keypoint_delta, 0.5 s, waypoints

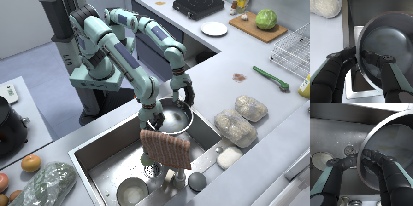R -30 851 574, 5 100 4, 79 -7 61, 0, tips 0 -10 176, 15 12 177, -15 11 177. L 133 846 698, 19 89 -42, -81 -10 -58, 0, tips 0 9 175, 15 -10 178, -15 -8 177. Camera 1741, -2 76 65, 100 2 0

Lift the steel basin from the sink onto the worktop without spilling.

R533388568499499500498499500t500526485i500477490m500481491 L529387571503500501503500501t500475486i500521490m500518491
